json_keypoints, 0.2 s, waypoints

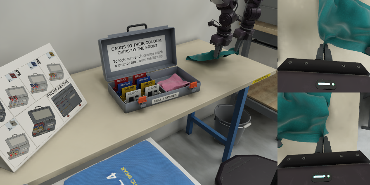R 423 -68 96, 17 5 -98, 0 -100 -5, 3. L 423 89 97, 17 -5 -98, 0 -100 5, 3. Base. Camera -432 1086 638, 73 -43 -53, -51 -86 0
{"right": {"points": [402.6, -74.4, 214.3, 423.4, -56.9, 96.8, 423.5, -79.4, 95.7]}, "left": {"points": [402.2, 94.4, 215.1, 422.9, 77.6, 97.5, 422.8, 100.3, 96.4]}, "base": [0.0, 0.0, 0.000]}

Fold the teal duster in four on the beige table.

{"right": {"points": [384.9, -74.1, 202.4, 405.5, -57.7, 84.9, 405.6, -77.7, 83.9]}, "left": {"points": [384.6, 94.1, 202.7, 405.3, 78.1, 85.1, 405.2, 99.2, 84.1]}, "base": [0.0, 0.2, 0.000]}
